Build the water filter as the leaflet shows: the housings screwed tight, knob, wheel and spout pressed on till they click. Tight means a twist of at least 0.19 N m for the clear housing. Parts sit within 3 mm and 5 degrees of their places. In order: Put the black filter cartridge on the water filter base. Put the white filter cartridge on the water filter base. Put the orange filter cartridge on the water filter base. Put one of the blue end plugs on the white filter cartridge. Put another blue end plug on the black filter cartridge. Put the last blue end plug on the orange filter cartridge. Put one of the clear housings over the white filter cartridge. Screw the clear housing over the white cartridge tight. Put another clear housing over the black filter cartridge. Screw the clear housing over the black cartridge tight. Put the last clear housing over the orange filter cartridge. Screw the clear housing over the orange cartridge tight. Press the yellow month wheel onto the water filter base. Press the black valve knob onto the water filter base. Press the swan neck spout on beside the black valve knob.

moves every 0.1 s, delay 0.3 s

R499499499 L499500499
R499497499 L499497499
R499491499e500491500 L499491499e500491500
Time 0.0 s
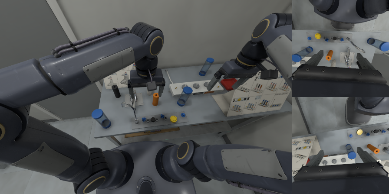C554 R587585323500600500400500493110e571533247 L501588315500600500400500493110e441532265

R499482499e500482500 L499482499e500482500
R499475499e500476500 L500475499e500476500
R499471498e500477500 L499472499e500477500
R499472499e500478500 L499473499e500478500
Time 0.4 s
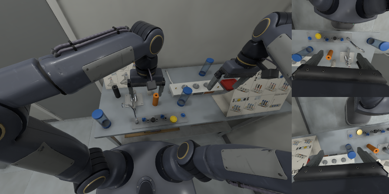C554 R587585323500600500400500493110e572533247 L501588315500600500400500493110e441532265

R500476499e500478500 L499477499e500478500
R500479499e500478500 L500479499e500478500
R499478499e500478500 L500478499e500478500
R499479499e500478500 L499479498e500478500
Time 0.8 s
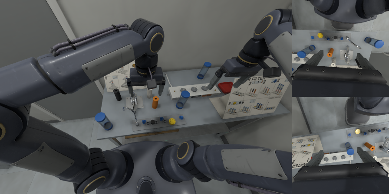C554 R587583323500600500400500493110e572533247 L501587315500600500400500493110e441532265

R499485498e499479499 L499485498e499479500
L499493499e500487500
R499498499
hold
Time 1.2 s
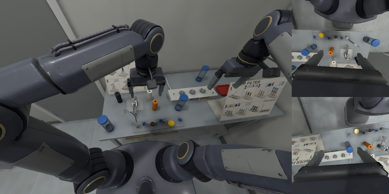C554 R587585323500600500400500493110e571533247 L501588315500600500400500493110e441532265

hold
hold
B500499500
B499492497
B497479492
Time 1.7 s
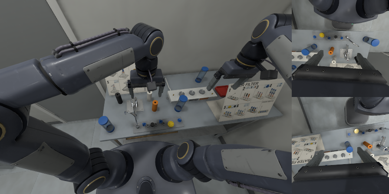C554 R587585323500600500400500493110e571533247 L501589315500600500400500493110e441532265

B494464486
L505499498 B491452482
B490443479
B489438477
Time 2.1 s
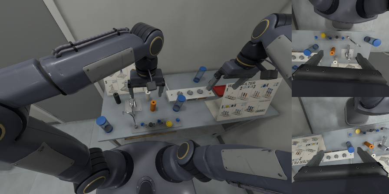C554 R588585323500600500400500493110e570533247 L502588315501600500400501493110e440532264

B488435475
B488438476
B490444478
B492453482
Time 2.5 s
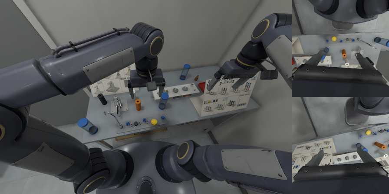C554 R587585323500600500400500493110e571533247 L501588315500600499400500493110e441532265

B494465486
B497479492
B500490496
B503489496
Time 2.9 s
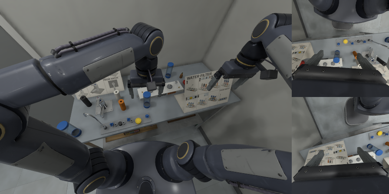C554 R586585323499600500400499493110e570533247 L501588315500600500400500493110e440532265

B506477491
B509462485
B512450481
B514442478
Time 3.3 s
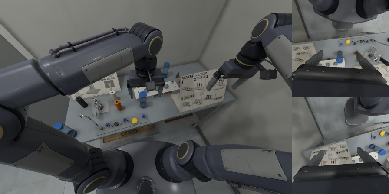C554 R588585323500600500400500493110e572533247 L502588315501600500400501493110e441532264

B515438476
B515438475
B515440476
B513447479
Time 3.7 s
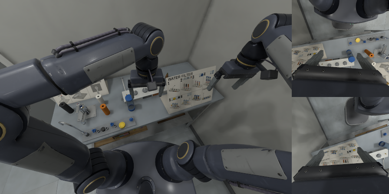C554 R587585323500600500400500493110e571533247 L501588315500600500400500493110e441532265

B510458484
B507471489
B504486494
hold
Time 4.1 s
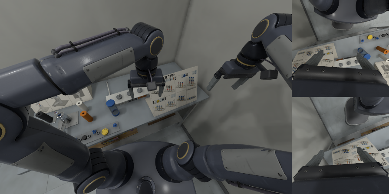C554 R587586323499600500400499493110e570533246 L501588315500600499400500493110e440532264

hold
hold
hold
hold
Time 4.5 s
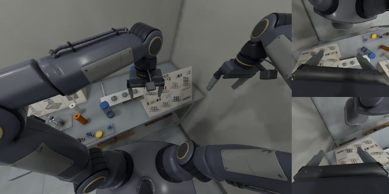C554 R586585323500600500400500493110e571533247 L501588315500600500400500493110e441532265

hold
hold
L485503499
L470507499501500500495
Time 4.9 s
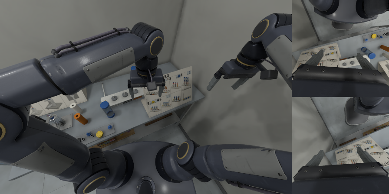C554 R587585323500600500400500493110e571533247 L501588315500600500400500493110e441532265

L455511500
L448512500502501500493
L444513500
L444513500501501500497
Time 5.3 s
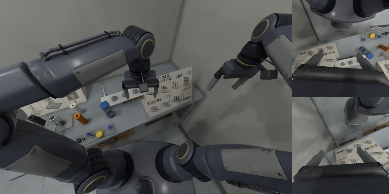C554 R587585323500600500400500493110e571533247 L491591315500600500400500493110e435532261

L444514500501500500500
L445514500502500501497
L446514500
L444514500502501501500
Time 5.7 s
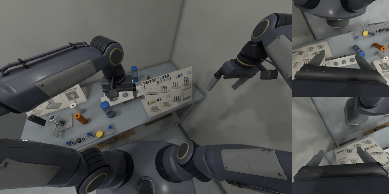C554 R587585323500600500400500493110e572533247 L469597316501600502400501494100e423534251

L444514500
L445513500501501500495
L446513501501500500500
L444514501502500501497
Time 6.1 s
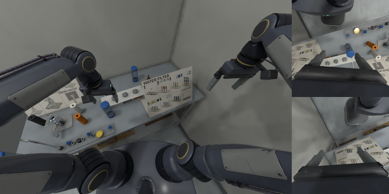C554 R587585323500600500400500493110e572533247 L446603316500600505400501495097e417537241

L445514501502500501500
L445513500502501501497
L444513500
L445514501
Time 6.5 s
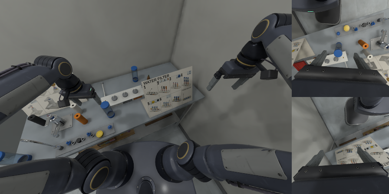C554 R587585323500600500400500493110e572533247 L424609317500600507400501495089e416538236

L445514501502500500500
L446514501502500500495
L445513501502501501500
L446513501502501501497
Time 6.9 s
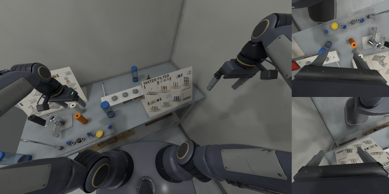C554 R587585323500600500400500493110e572533247 L401615318501600508400501496086e418536239

L445514501
L445514501502500501497e504501548
L445514501
L445513501502501501500
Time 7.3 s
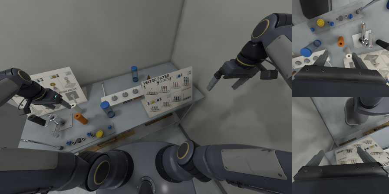C554 R587585323500600500400500493110e572533247 L379620318501599511400501497078e421535252

L445514500
L445513500502501500495
L445514501
L445514501502500501497
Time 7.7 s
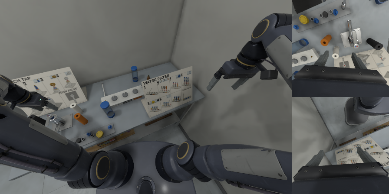C554 R587585323500600500400500493110e572533247 L353627319500599513400501498070e418539272

L447513501502500501500
L447513500502501501497
L446513500502501501500
L446516501
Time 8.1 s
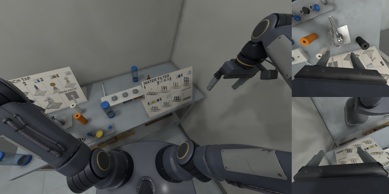C554 R587585323500600500400500493110e572533247 L333632319500599514400501498067e404552284

L455524501502500500500
L468532500
L484529500
L495521500
